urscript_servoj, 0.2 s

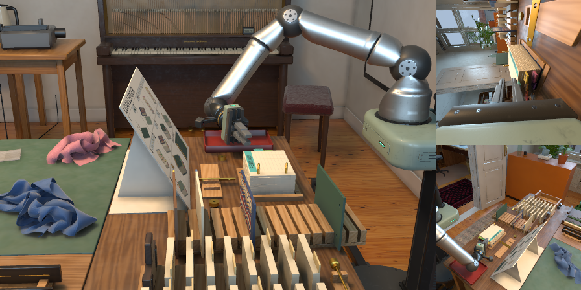R joints 30 69 30 85 39 83 128, 532 108 92, -34 93 -13, 7 -11 -99, 13. Torso joints 525. Base. Camera 689 1434 575, -5 -93 -35, -100 6 1
servoj([0.5220, 1.1996, 0.5243, 1.4843, 0.6885, 1.4484, 2.2372])
rq_move(225)
set_torso([0.525])
set_base([0.000, 0.000, 0.0000])

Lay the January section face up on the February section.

servoj([0.5279, 1.1624, 0.5568, 1.5028, 0.6801, 1.4044, 2.1333])
